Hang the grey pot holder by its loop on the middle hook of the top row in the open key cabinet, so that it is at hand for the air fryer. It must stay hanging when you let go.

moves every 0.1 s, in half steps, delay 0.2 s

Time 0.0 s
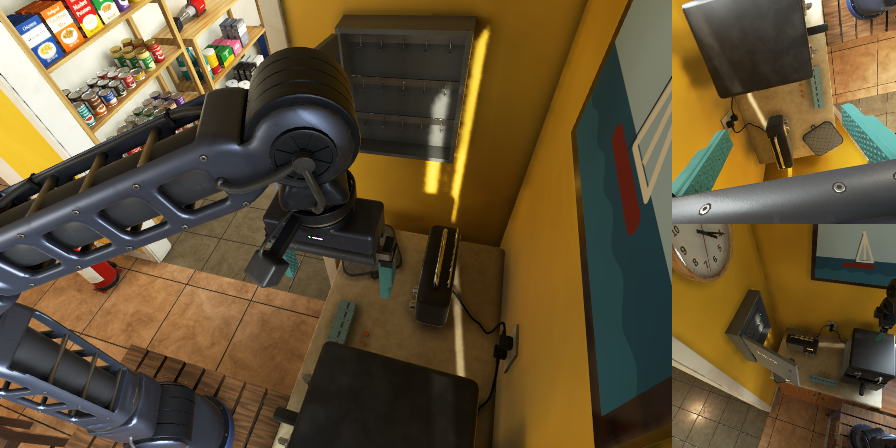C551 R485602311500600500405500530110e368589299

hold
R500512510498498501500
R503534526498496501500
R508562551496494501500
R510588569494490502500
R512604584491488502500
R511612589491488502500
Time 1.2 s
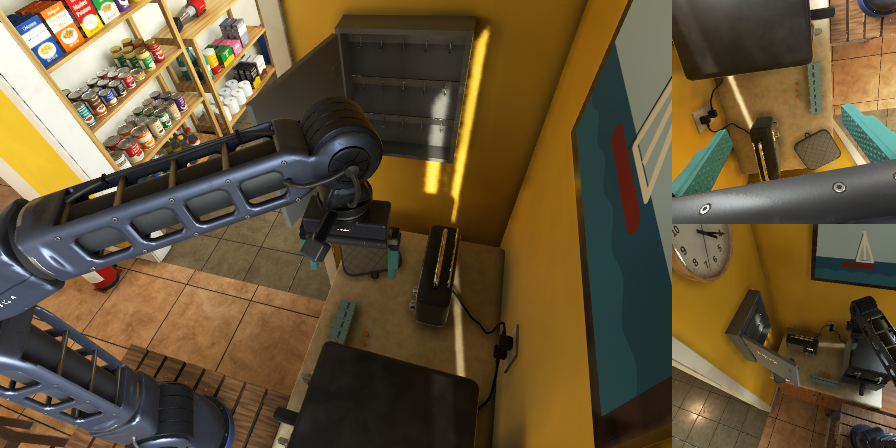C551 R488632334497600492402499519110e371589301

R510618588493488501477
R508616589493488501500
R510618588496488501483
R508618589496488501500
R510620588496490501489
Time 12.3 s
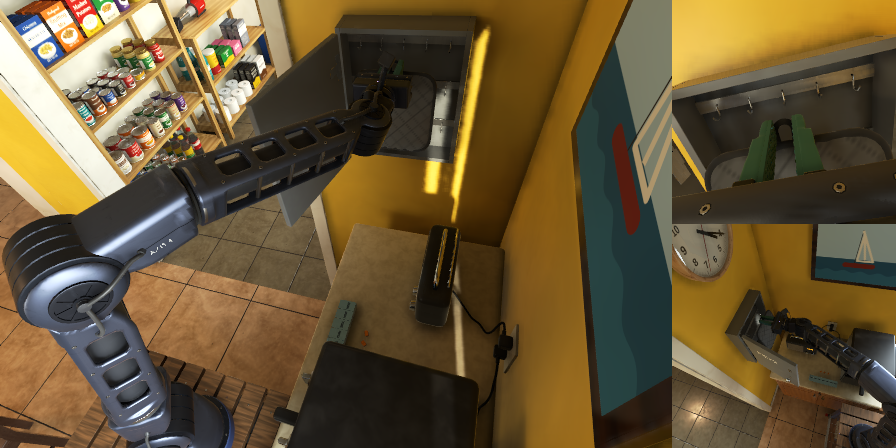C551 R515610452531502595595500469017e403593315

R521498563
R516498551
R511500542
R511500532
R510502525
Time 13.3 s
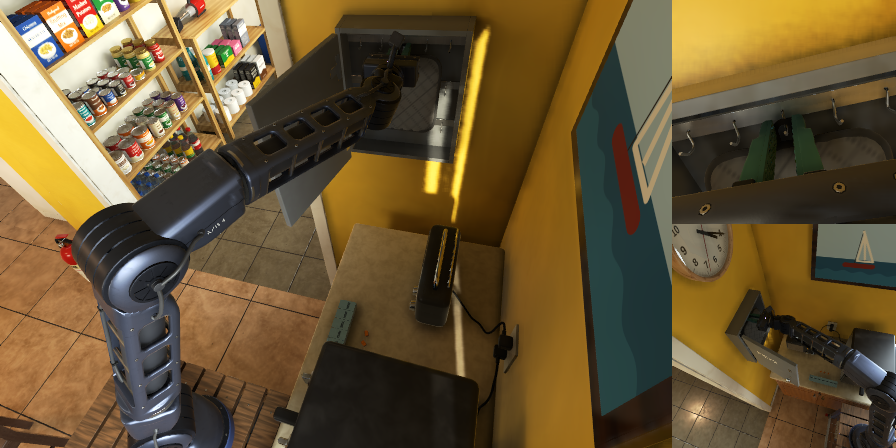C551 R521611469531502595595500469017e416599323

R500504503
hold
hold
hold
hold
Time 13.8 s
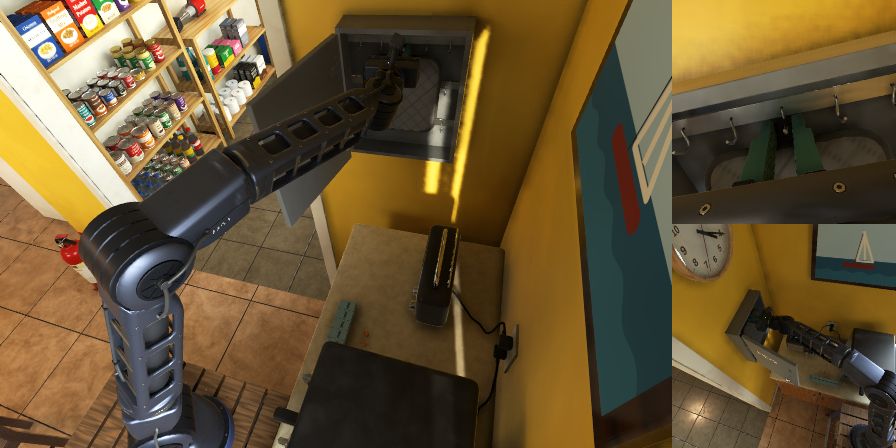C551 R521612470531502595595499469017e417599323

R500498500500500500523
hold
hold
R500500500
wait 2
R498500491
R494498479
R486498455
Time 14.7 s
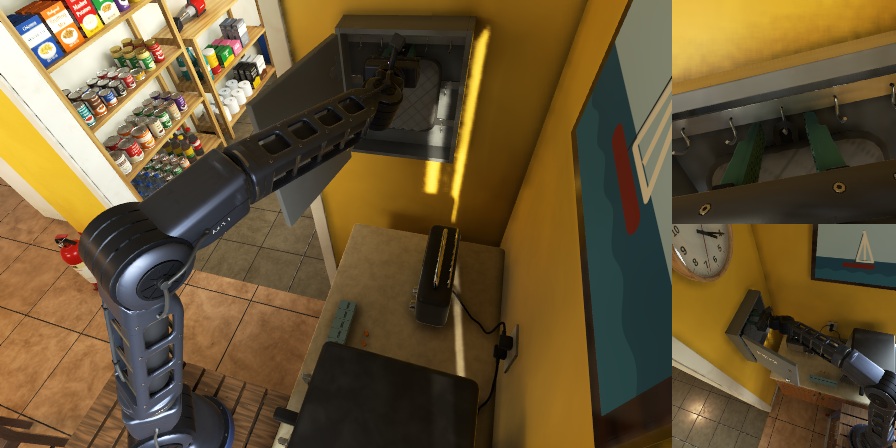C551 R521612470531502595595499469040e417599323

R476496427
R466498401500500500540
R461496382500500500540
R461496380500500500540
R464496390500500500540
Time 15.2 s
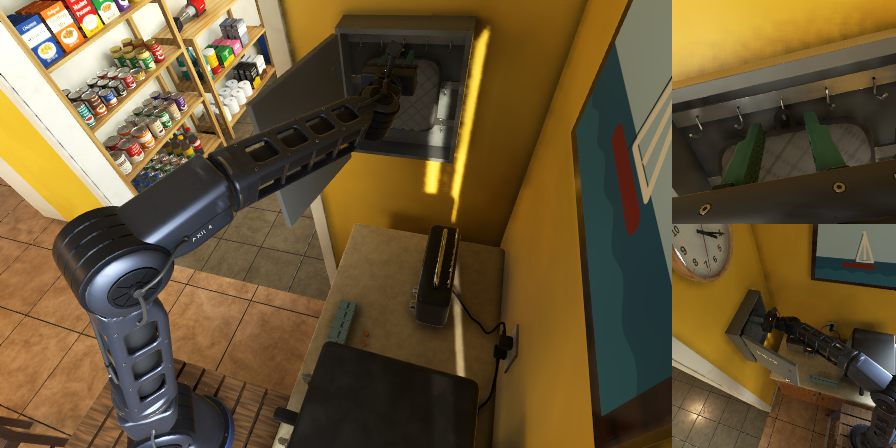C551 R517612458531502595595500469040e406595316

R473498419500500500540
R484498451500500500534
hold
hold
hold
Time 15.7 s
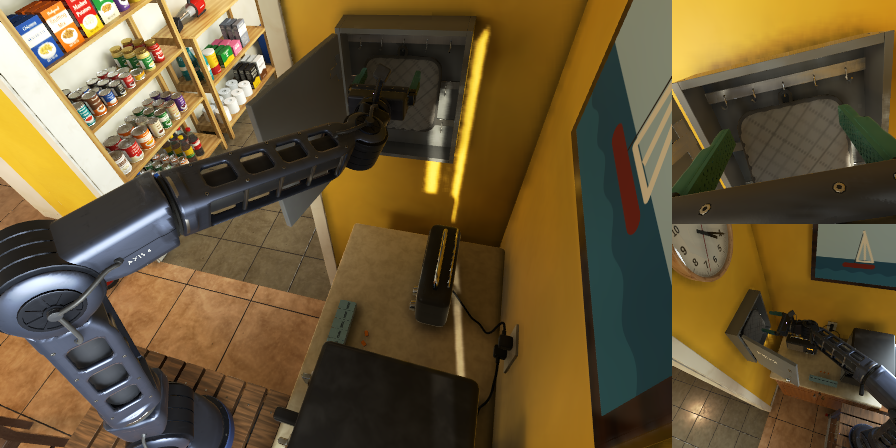C551 R511611441531501595595500469110e394591310

hold
hold
hold
hold
hold
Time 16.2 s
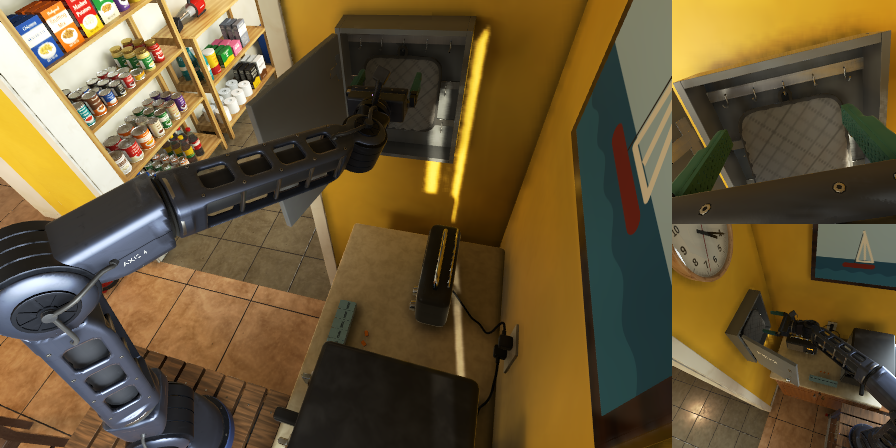C551 R511611440531501595595500469110e394591310

hold
hold
R500500500
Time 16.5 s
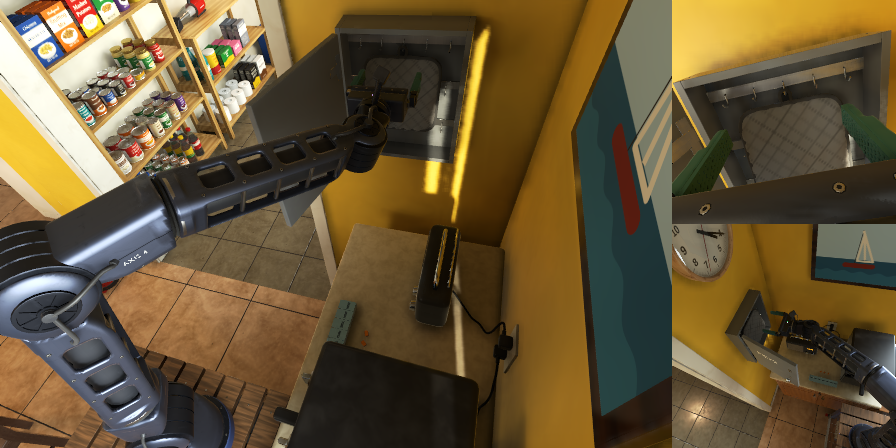C551 R511611440531501595595500469110e394591310

done
